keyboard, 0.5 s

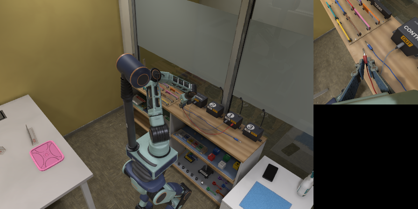R 196 1266 1529, -18 88 44, 92 -1 39, 13. Base. Camera 1351, -1 63 77, 100 1 0

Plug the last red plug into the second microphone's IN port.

> d45 r6 s19 e20 x12
